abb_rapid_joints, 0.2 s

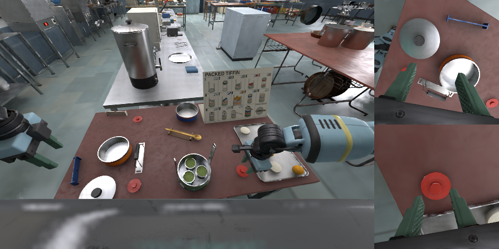R joints 108 55 -121 124 -106 66 -25, 353 -259 62, 0 -1 -100, 99 12 0, 40. L joints 126 89 -102 131 96 -96 -25, 310 400 246, 1 0 -100, 92 38 1, 60. Torso joints 487. Base. Head 0 49. Camera 131 0 588, 66 0 -75, 0 -100 0
T_ROB_R: MoveAbsJ [107.7,55.4,-121.4,124.3,-106.1,65.7,-25.0], vmax, fine, tool0;
T_ROB_R: g_MoveTo 39.9;
T_ROB_L: MoveAbsJ [125.7,88.9,-101.9,131.3,96.0,-96.4,-25.0], vmax, fine, tool0;
T_ROB_L: g_MoveTo 60.4;
Set_torso [487.5];
Set_base [0.0,0.0,0.0];
Set_head [0.0,48.7];

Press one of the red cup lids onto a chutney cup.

T_ROB_R: MoveAbsJ [105.9,54.0,-123.4,122.6,-108.6,62.7,-24.1], vmax, fine, tool0;
T_ROB_L: MoveAbsJ [125.8,88.9,-101.8,131.3,96.1,-96.4,-25.0], vmax, fine, tool0;
Set_head [0.0,48.6];
